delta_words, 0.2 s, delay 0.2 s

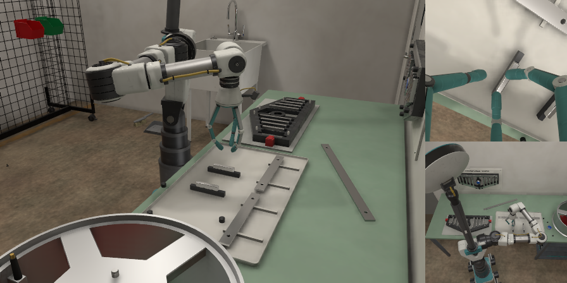R 50 516 1115, 0 100 1, -41 1 -91, 32, tips 0 -22 199, 19 11 199, -19 12 199. Base. Camera 611, 0 41 91, 100 0 0

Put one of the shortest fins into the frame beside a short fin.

R left 17 down 32 near 27 tipnear 1 open 1t500500500i500500500m500500500 B500500500
